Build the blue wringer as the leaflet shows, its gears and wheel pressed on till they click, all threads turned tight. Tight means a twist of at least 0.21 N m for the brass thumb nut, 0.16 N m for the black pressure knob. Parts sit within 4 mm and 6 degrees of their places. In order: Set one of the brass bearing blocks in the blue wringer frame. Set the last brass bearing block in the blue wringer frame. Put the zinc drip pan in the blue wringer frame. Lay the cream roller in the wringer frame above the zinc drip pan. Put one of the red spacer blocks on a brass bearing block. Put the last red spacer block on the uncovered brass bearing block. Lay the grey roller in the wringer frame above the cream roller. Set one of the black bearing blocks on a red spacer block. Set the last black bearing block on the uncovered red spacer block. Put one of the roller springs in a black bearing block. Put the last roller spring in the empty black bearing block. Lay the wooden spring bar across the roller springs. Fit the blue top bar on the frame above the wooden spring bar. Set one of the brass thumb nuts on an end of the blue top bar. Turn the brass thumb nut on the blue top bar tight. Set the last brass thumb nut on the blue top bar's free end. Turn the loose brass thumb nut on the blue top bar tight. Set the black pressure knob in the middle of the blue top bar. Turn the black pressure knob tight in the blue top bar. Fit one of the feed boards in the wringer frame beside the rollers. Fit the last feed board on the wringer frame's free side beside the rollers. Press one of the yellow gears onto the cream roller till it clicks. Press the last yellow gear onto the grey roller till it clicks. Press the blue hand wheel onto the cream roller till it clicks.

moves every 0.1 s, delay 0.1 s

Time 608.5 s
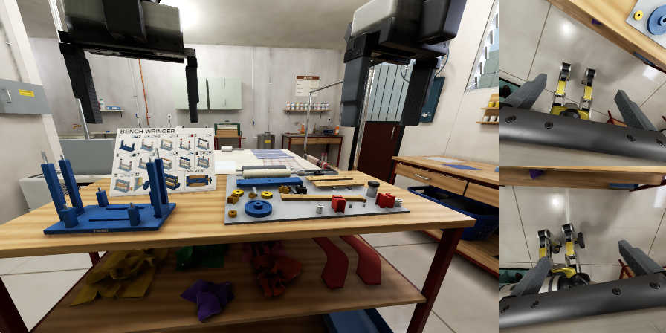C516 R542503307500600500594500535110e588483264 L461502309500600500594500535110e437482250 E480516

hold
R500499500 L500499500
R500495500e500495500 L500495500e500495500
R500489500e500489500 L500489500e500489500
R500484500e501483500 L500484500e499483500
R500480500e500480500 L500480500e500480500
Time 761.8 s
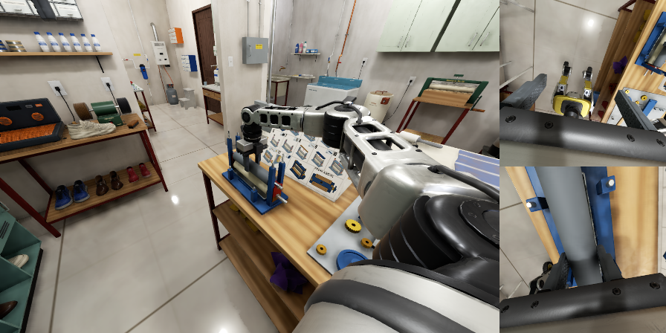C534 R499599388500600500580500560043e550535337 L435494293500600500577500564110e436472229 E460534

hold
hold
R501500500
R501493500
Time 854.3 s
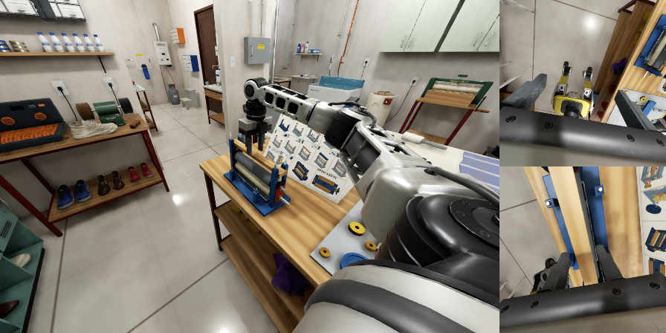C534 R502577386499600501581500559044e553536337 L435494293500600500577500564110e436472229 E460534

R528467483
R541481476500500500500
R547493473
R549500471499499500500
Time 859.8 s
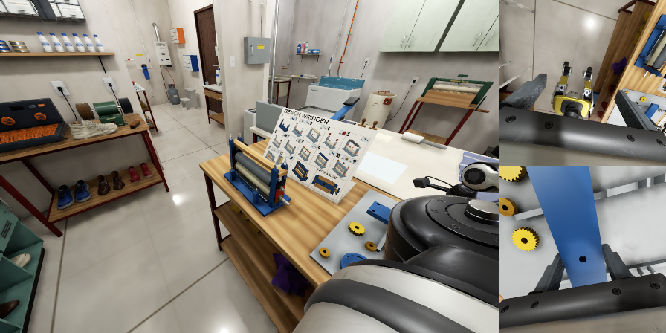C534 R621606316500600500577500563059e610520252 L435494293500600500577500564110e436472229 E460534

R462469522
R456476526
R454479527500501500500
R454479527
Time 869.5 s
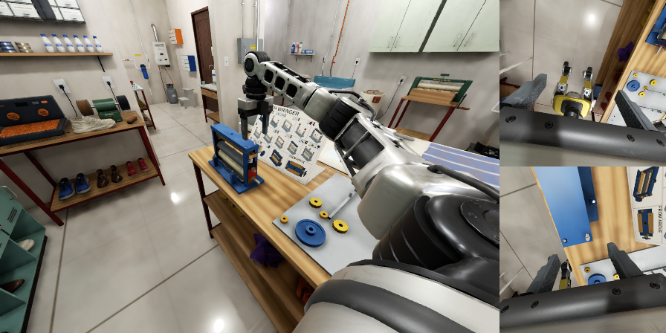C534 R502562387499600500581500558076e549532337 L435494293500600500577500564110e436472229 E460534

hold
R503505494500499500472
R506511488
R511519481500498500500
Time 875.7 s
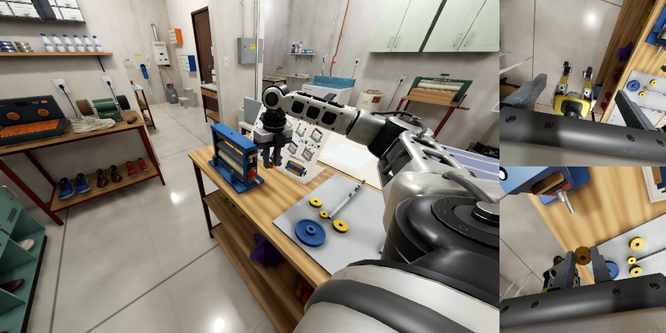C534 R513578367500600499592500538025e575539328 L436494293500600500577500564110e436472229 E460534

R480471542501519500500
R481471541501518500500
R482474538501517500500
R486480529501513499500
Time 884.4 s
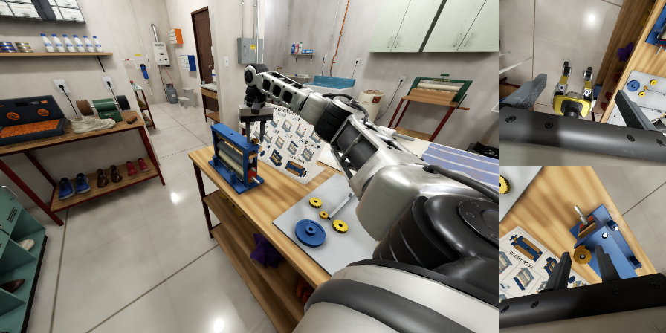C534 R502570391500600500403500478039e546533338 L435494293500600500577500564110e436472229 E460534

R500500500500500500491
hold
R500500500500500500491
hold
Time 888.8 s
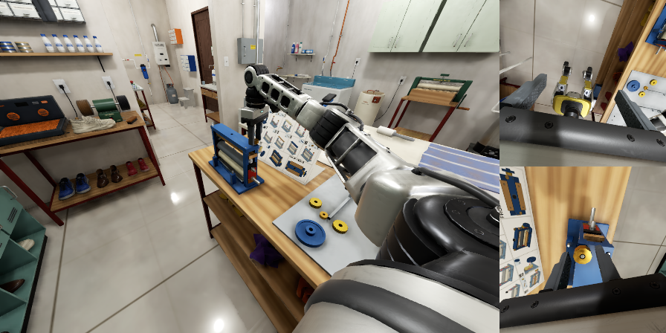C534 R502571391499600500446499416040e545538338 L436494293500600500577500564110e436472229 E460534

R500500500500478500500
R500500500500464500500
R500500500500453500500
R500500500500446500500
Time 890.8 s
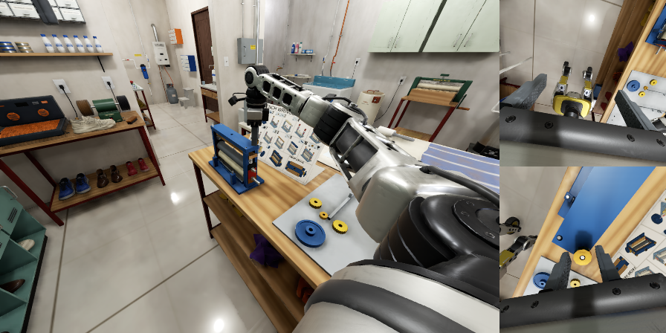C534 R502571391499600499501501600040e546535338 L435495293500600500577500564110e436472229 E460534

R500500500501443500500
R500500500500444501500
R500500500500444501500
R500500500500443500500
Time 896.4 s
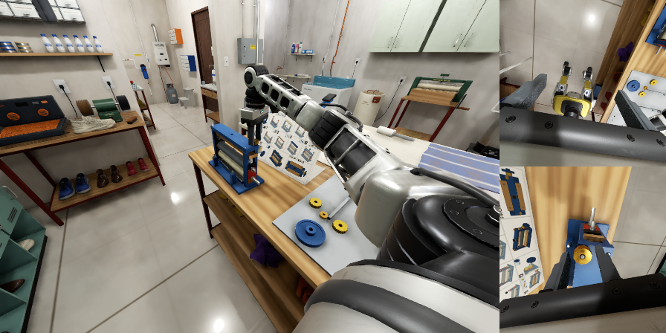C534 R502571391500600499447499415040e544538338 L435494293500600500577500564110e436472229 E460534

R500500500500464500500
R501500500500453500500
R500500500500446500500
R500500500500443501500
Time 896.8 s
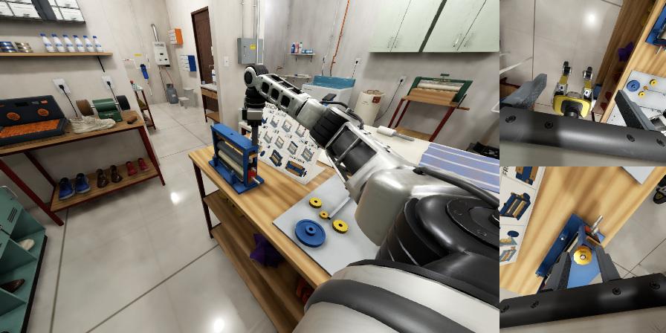C534 R502571391500600499501499400040e545537338 L435494293500600500577500564110e436472229 E460534

R500500500500443501500
R500500500500443500500e502496500
R500500501501443500500
R500500501500444501500
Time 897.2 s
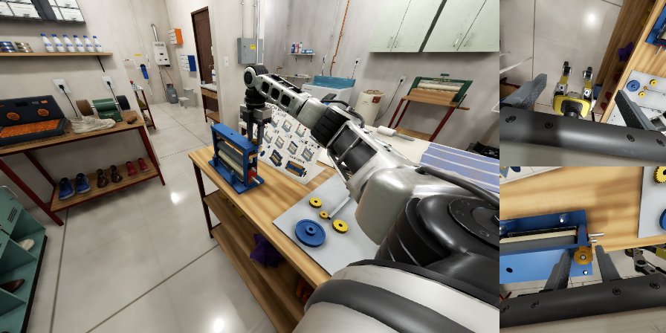C534 R502571391500600500575500434040e545536338 L436494293500600500577500564110e436472229 E460534

R501500500500444500500
R500500500500443500500
R500500500500443500500e502497500
R500500500500443500500
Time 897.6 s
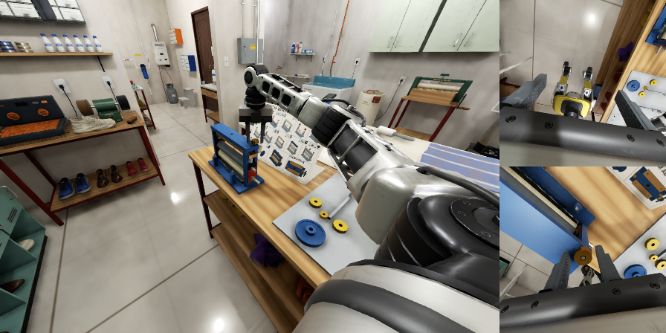C534 R502571391500600500599500510040e546536338 L436494293500600500577500564110e436472229 E460534

R500500500500443501500
R500500500500444501500
R500500500501444500500
R500500500501443500500e502497500
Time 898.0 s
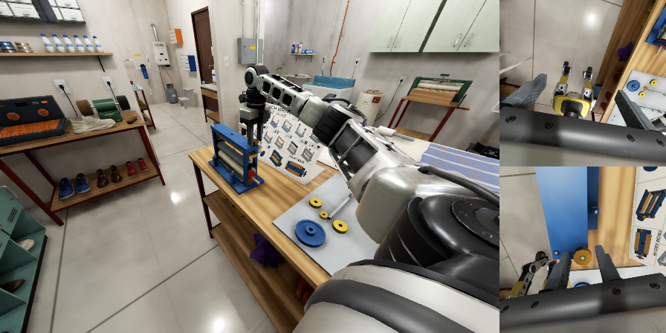C534 R502571391499600500560501580040e546535338 L436494293500600500577500564110e436472229 E460534

R500500500500443500500 Le500500500
R500499500500443500500
R499500500500443500500
R499500500500443500500e500496499
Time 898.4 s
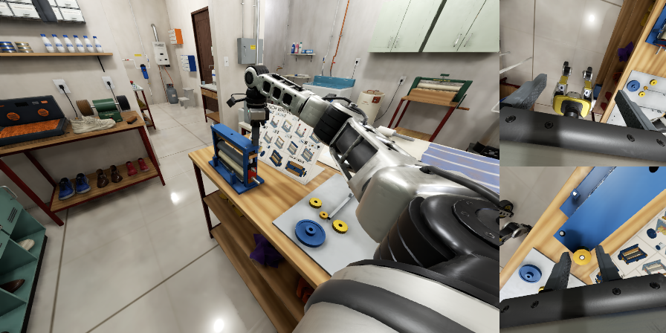C534 R502571391499600500481500598040e546535338 L435494293500600500577500564110e436472229 E460534

R500500499500443501500
R501500500500444501500
R500500500500444500500
R500500500501443500500
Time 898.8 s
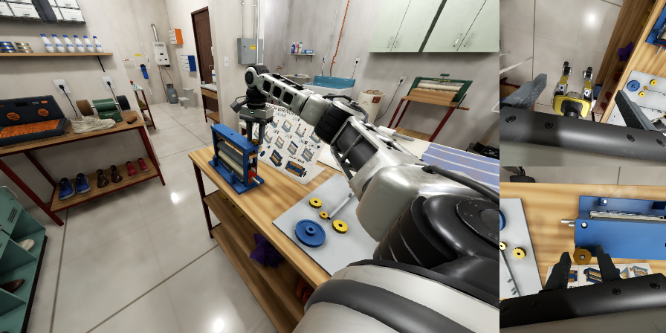C534 R502571391499600499415500552040e547534338 L435494293500600500577500564110e436472229 E460534

R500500500501448501500
R500500500500456501500
R500500500500470500500e501496499
R500500500500486500500
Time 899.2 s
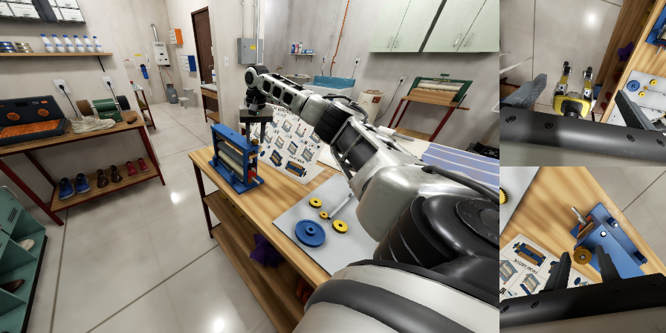C534 R502571391499600499401499485040e547534338 L435494293500600500577500564110e436472229 E460534

R500500500
hold
R500500500500500500491
hold
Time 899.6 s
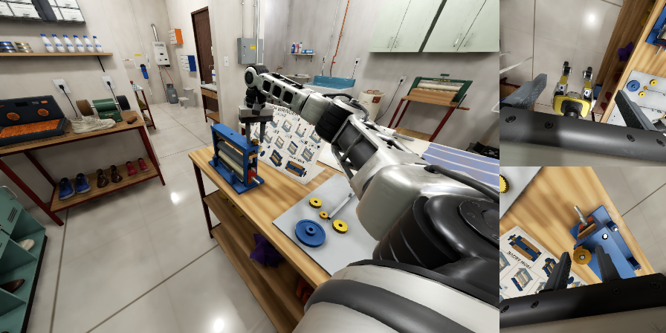C534 R502571391499600499402499478039e547533337 L435494293500600500577500564110e436472229 E460534

R500500500500500500491
hold
R499500500500500500491
hold
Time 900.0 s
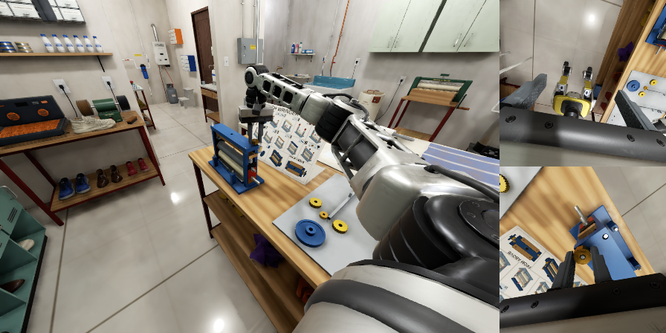C534 R502571391499600499402499478025e547533338 L436494293500600500577500564110e436472229 E460534

R500500500500508500500
R500500500500522500500
R500500500500537500500
R499500500500548500500
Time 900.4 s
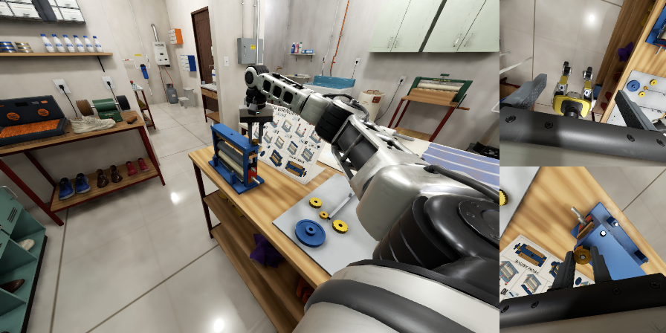C534 R502571391499600499400499499025e547533338 L436494293500600500577500564110e436472229 E460534

R499500500500554499500
R499500500499556499500
R499500500499557499500e499499499
R499500500499557499500
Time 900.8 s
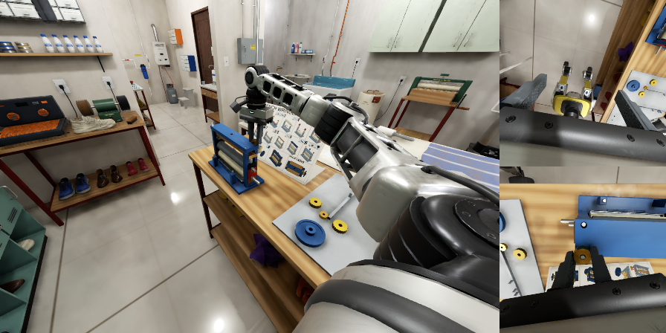C534 R502571391499600500429499570025e547534338 L436494293500600500577500564110e436472229 E460534

R499500500499557500500
R499500501499557500500
R499500501499556499500
R499500501499556499500e497499499
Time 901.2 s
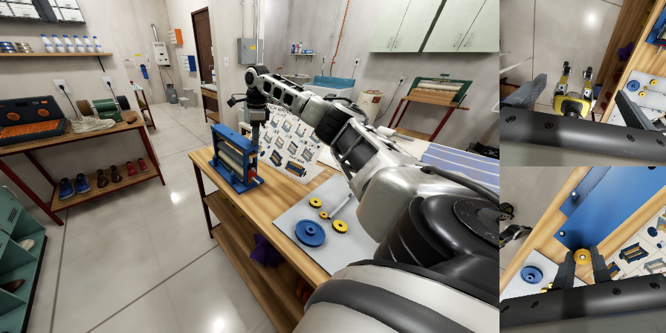C534 R502571391499600500504500600025e547535338 L436494293500600500577500564110e436472229 E460534

R499500501500557500500
R499500501500557500500
R499500501500557500500
R499500501500557500500
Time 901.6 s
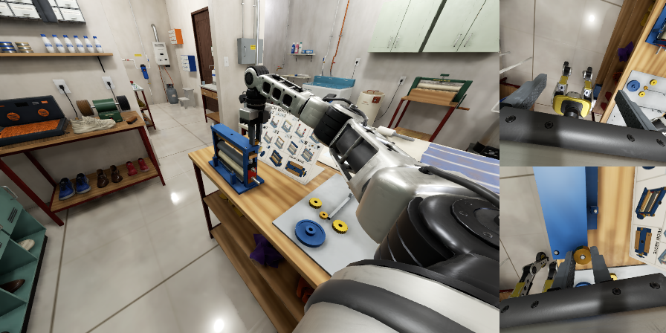C534 R502571391500600500576500565025e547535338 L435494293500600500577500564110e436472229 E460534

R499500501500557500500e499499501
R499500501500557500500
R499500501499557500500
R499500501499557500500
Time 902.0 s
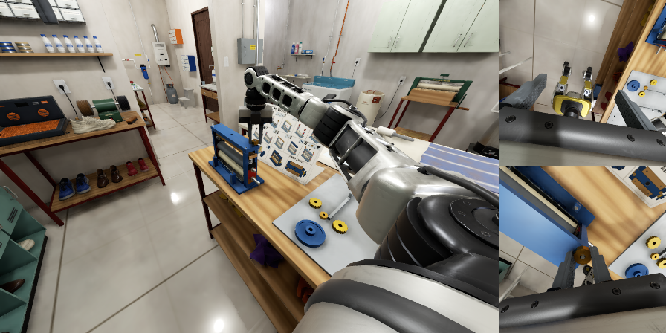C534 R502571391500600500599500487025e546536338 L435495293500600500577500564110e436472229 E460534

R500500501500557500500
R500500501500557499500e499500500
R500500501500557499500
R500500501500557499500
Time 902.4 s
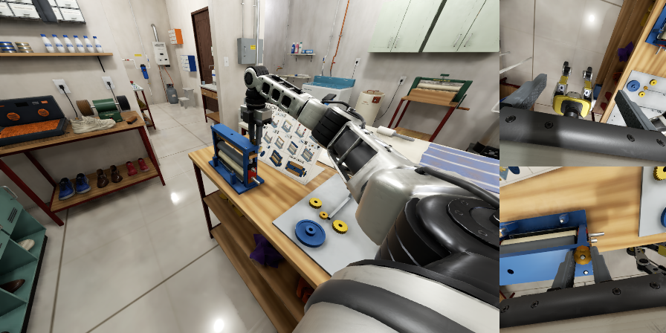C534 R502571391500600500557500418025e546537338 L435494293500600500577500564110e436472229 E460534

R500500501499557499500
R500500501499556500500
R500500501499552500500e498501500
R500500501499544500500
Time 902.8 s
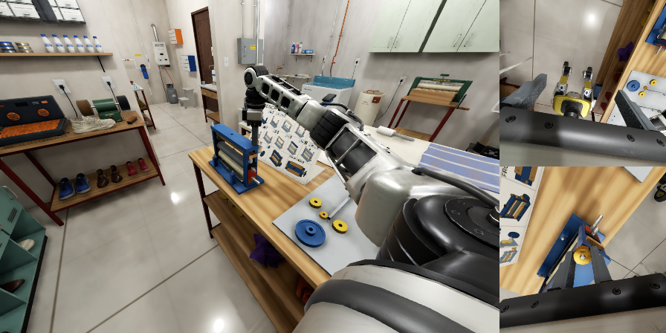C534 R502571391500600500480500402025e545538338 L435494293500600500577500564110e436472229 E460534

R500500500499530500500
R500500500499515500500
hold
hold
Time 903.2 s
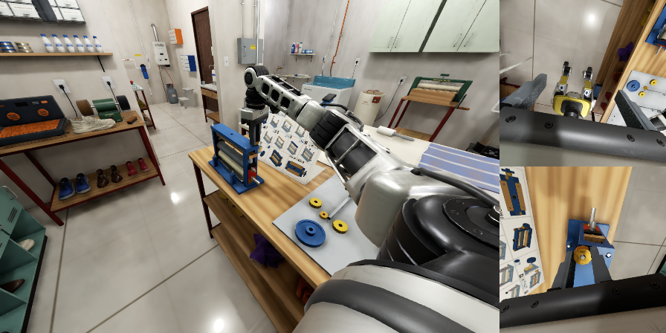C534 R502571391500600500446500416025e545538338 L435494293500600500577500564110e436472229 E460534

R500500500499499500515
hold
hold
R500500500500500500500
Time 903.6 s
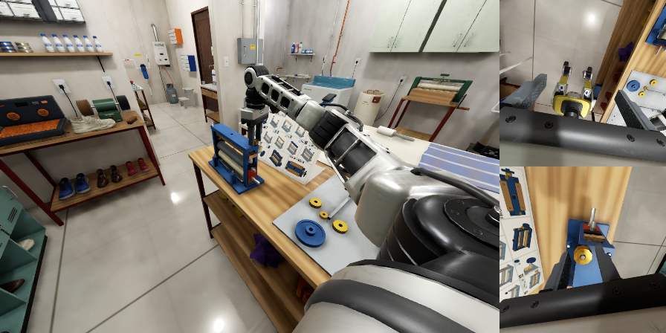C534 R502571391500600499446499416040e545538338 L436494293500600500577500564110e436472229 E460534

R500500500500498500500
R500500500500486500500
R500500500500471500500
R500500500500457500500e501497500
R500500500500448500500
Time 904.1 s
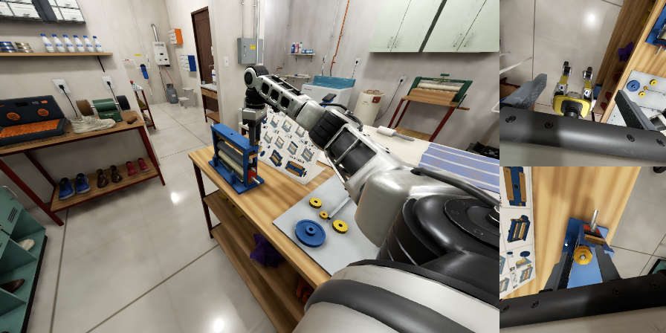C534 R502571391500600499465499406040e544538338 L436494293500600500577500564110e436472229 E460534

R500500500500445500500
R500500500500444501500
R500500500500443501500e502496501
R500500500500443500500
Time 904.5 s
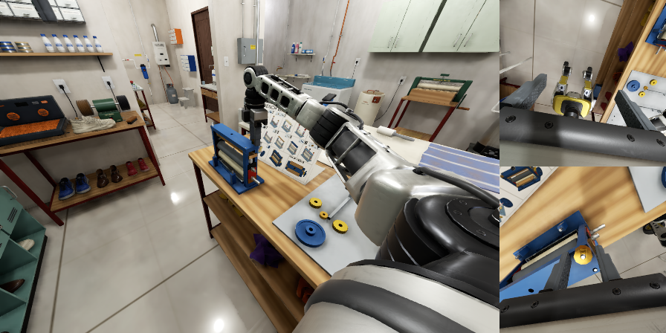C534 R502571391500600499541499409040e545537338 L435494293500600500577500564110e436472229 E460534

R500500500500443500500
R500500500500443500500
R501500501500443500500
R501500501500444500500e503496500
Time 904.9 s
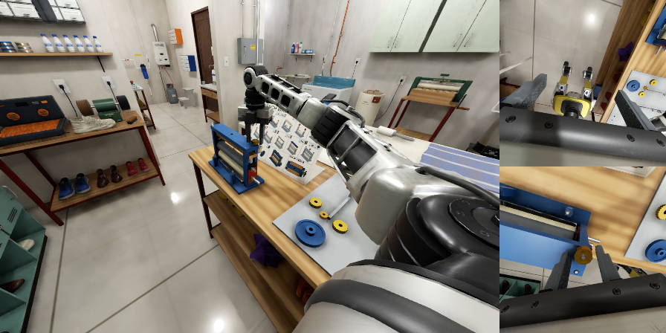C534 R502571391500600500595500469040e545536338 L435494293500600500577500564110e436472229 E460534

R500500500500444501500
R500500500500443501500
R500500500500443500500
R500500500501443500500
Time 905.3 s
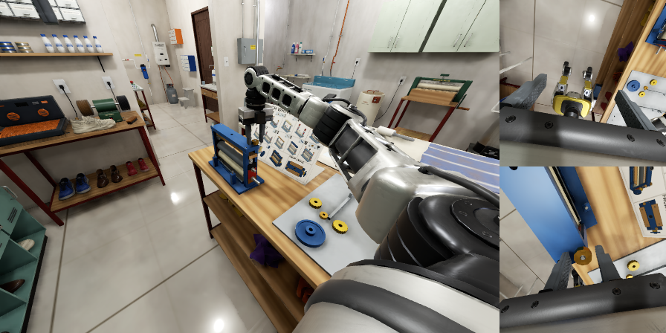C534 R502571391500600500587500549040e546535338 L436495293500600500577500564110e436472229 E460534

R499500500501443500500
R500500500500443500500e502497500
R500500500500444500500 Le500501501
R500500500500444500500
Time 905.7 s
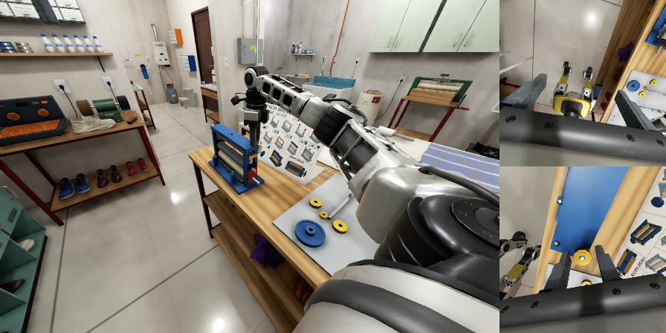C534 R502572391500600501522500598040e547535338 L435495293500600500577500564110e436472229 E460534

R500501500500443500500
R499500500500443500500e500495499
R499500499500443500500
R500499500500443500500
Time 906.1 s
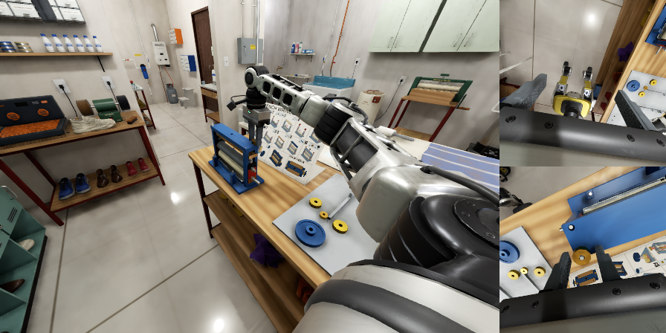C534 R502571391499600500443500582040e547534338 L436494293500600500577500564110e436472229 E460534

R500500500500443500500
R500500500500445501500
R500500500500452501500
R501500500500462500500
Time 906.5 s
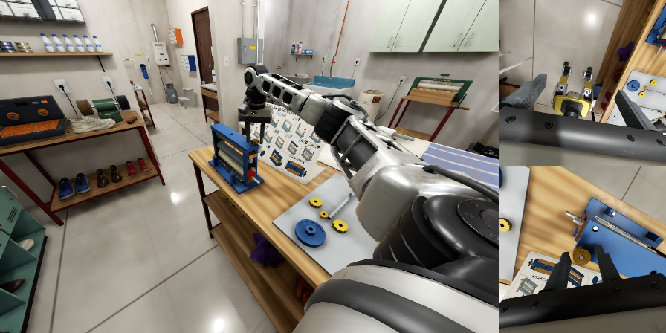C534 R502571391499600499401499514040e547533338 L435494293500600500577500564110e436472229 E460534

R500500500500478500500
hold
hold
R500500500500500500491
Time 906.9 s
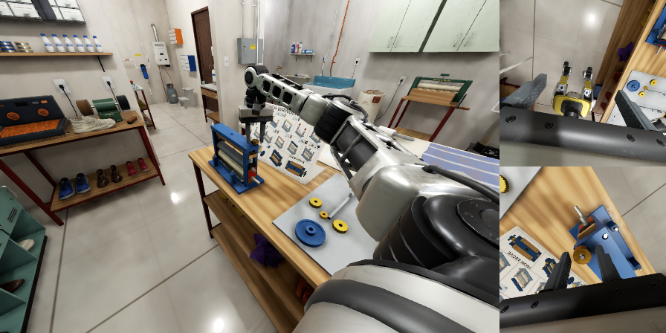C534 R502571391499600499402499478040e546533338 L436494293500600500577500564110e436472229 E460534

hold
R500500500500500500491
hold
R500500500500501500491
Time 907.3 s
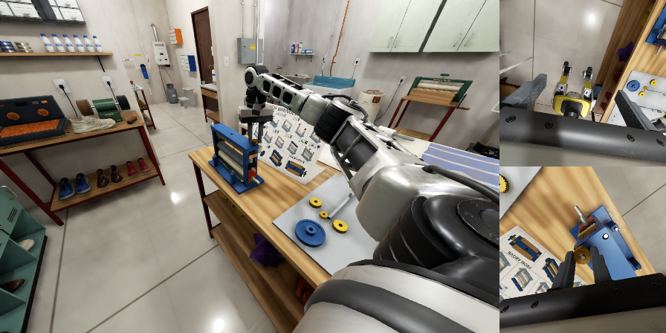C534 R502571391499600499402499478025e546533338 L436494293500600500577500564110e436472229 E460534

hold
R500500500500502500500
R500500500500514500500
R499500500500529500500e502497499
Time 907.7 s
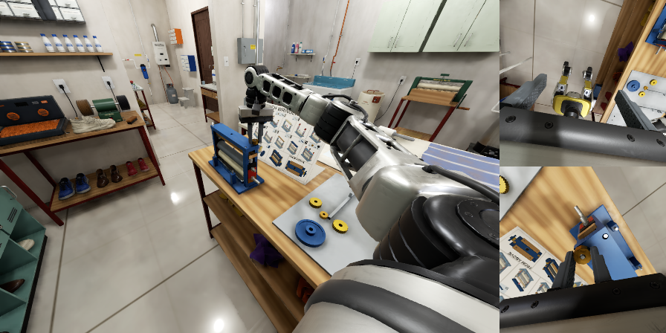C534 R502571391499600499402499480025e546533338 L435494293500600500577500564110e436472229 E460534

R499500500500542500500
R499500500500551500500
R499501500500556500500
R499501500500557499500
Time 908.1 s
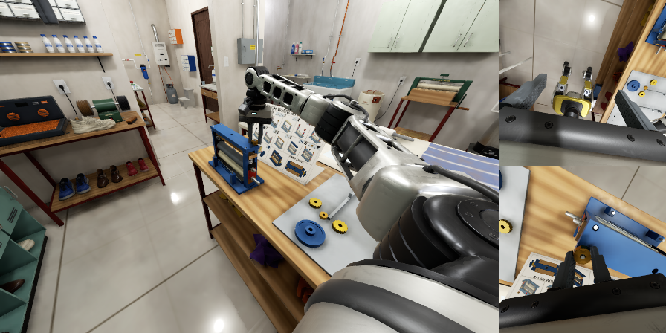C534 R502571391499600500406499535025e547534338 L436495293500600500577500564110e436472229 E460534

R499501500500557499500
R499501500500556500500
R499501500500556500500e499500501
R499501501499557500500
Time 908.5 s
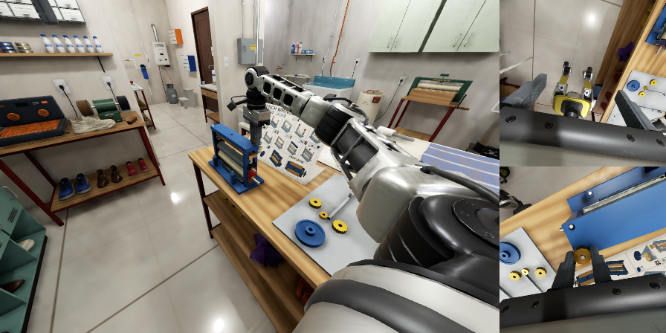C534 R502572391499600500463499593025e547535338 L435495293500600500577500564110e436472229 E460534

R499501501499557500500
R499501501499557500500
R499501501499557500500e499499501
R499501501500557500500
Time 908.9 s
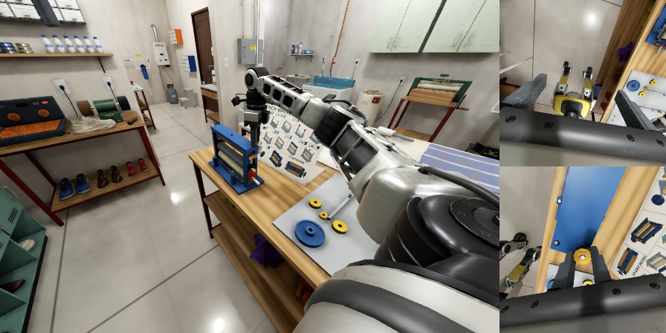C534 R502572391500600501543500590025e547536338 L436495293500600500577500564110e435472229 E460534

R499501501500557500500
R499501502500557500500
R499501502500557500500
R499501502500557500500e498500501
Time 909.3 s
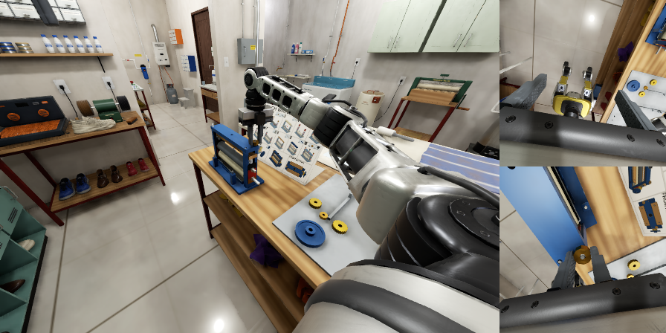C534 R502572391500600501596500529025e547536338 L435495293500600500577500564110e435472229 E460534

R499501502499557500500
R500501502499557500500
R500501502500557500500
R500501501500557500500
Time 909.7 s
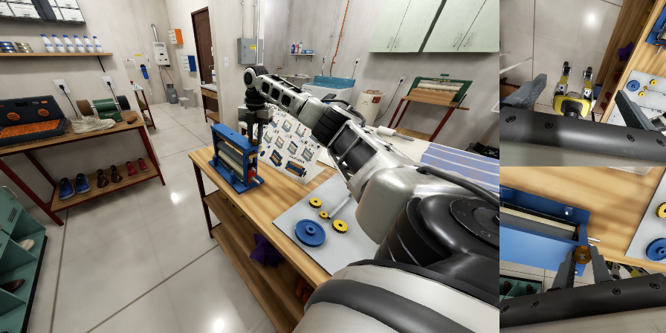C534 R502571391500600500586500449025e546536338 L435494293500600500577500564110e436472229 E460534

R500501501500557500500e499501501
R500501501500557499500
R500501501500557499500
R500501501500555499500
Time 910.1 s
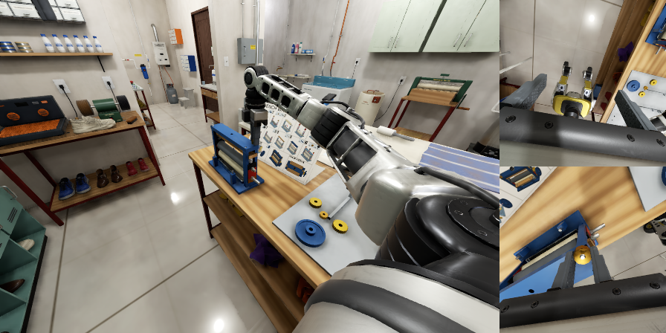C534 R502571391500600500520500402025e545537338 L435494293500600500577500564110e436472229 E460534

R500501501499548500500e499500500
R500501500499538500500
R500501500499522500500
hold
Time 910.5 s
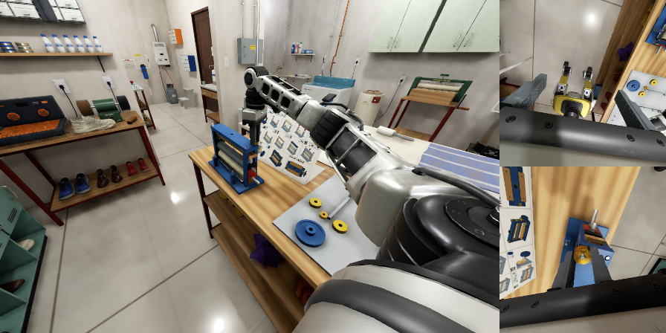C534 R502572391499600500452499412025e545538338 L436494293500600500577500564110e436472229 E460534

hold
hold
R500501500499500500515
hold
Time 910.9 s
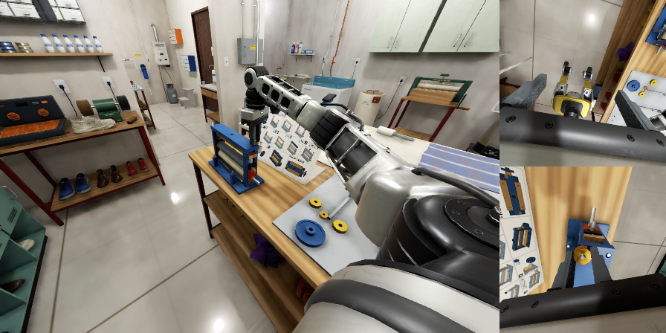C534 R502571391499600500447499416025e545538338 L436494293500600500577500564110e436472229 E460534

R500500500
hold
R500499500500494500500
R500500500500483500500
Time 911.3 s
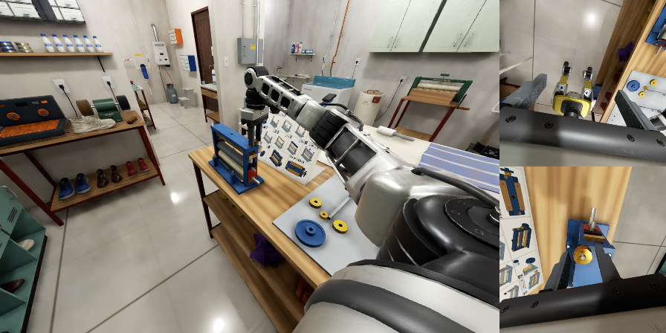C534 R502572391499600499446499416040e545538338 L435494293500600500577500564110e436472229 E460534

R500500500500470500500
R500500500501457500500
R500500500501450500500
R500500500500447500500e502496500
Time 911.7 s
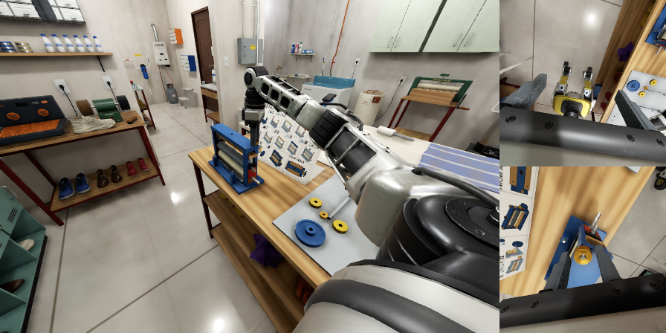C534 R502572391500600499485499401040e545538338 L435494293500600500577500564110e436472229 E460534

R500500500500446500500
R501500501500446500500
R500500500500447501500
R500500500500447501500
